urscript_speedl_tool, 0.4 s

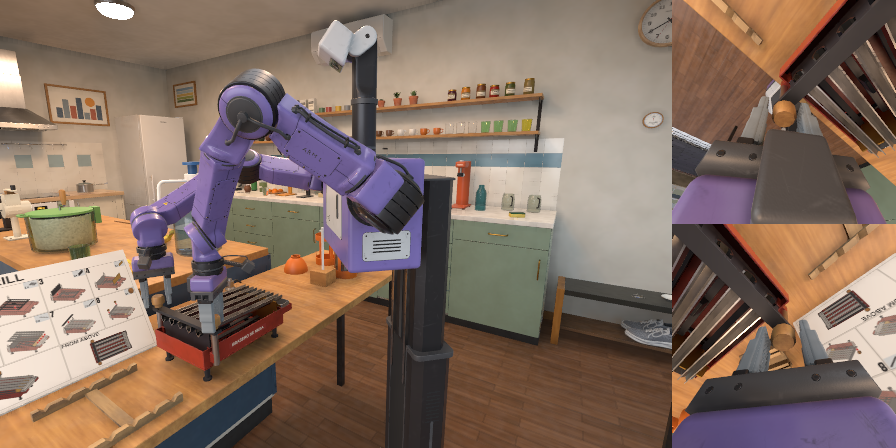R -480 379 864, 0 100 0, -89 0 -46, 42. L -289 380 742, 0 100 0, 3 0 100, 42. Base. Camera 540, 0 20 98, 100 1 0

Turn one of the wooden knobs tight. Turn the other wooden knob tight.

speedl(in_tool([0.000, 0.000, 0.001, 0.00, -0.01, -2.11]), a=5) # right
rq_move(140) # right
speedl(in_tool([0.000, 0.000, 0.000, 0.01, 0.00, -2.08]), a=5) # left
rq_move(140) # left
set_base([0.000, 0.000, 0.000])
